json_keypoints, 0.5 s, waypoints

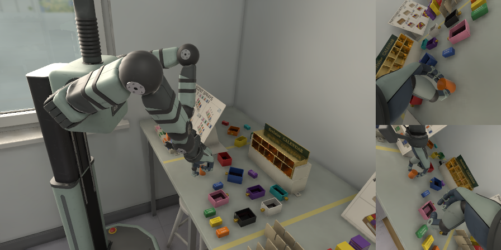R 448 -96 140, -1 -1 -100, 70 72 -1, 12, tips 14 22 91, 14 57 91, 6 37 63, -8 34 56. L 450 86 37, 0 0 -100, -97 26 0, 26, tips 12 -20 105, 20 -59 105, 5 -58 105, -8 -34 55. Base. Camera 465 -818 708, -9 88 -46, 99 11 2
{"right": {"points": [448.8, -95.9, 260.2, 436.9, -108.0, 140.4, 459.2, -85.0, 140.1], "thumb": [14.3, 22.0, 90.8], "index": [14.5, 56.5, 91.4], "middle": [5.6, 36.8, 62.7], "ring": [-8.2, 34.0, 55.5]}, "left": {"points": [449.9, 85.4, 156.9, 427.7, 91.4, 36.9, 472.1, 79.6, 36.9], "thumb": [12.3, -19.7, 104.7], "index": [20.1, -58.6, 105.4], "middle": [5.2, -58.0, 105.3], "ring": [-7.9, -33.6, 55.0]}, "base": [0.0, 0.0, 0.000]}

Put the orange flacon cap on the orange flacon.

{"right": {"points": [447.9, -95.3, 259.9, 436.1, -107.5, 140.0, 458.2, -84.6, 139.7], "thumb": [14.4, 21.3, 91.1], "index": [14.3, 57.0, 91.5], "middle": [5.6, 36.8, 62.8], "ring": [-8.2, 33.9, 54.9]}, "left": {"points": [449.6, 86.3, 189.8, 436.0, 90.0, 69.8, 463.1, 82.7, 69.8], "thumb": [13.6, -34.3, 100.7], "index": [19.0, -51.2, 103.1], "middle": [5.2, -51.4, 102.4], "ring": [-7.9, -33.6, 51.6]}, "base": [0.0, -0.1, 0.000]}
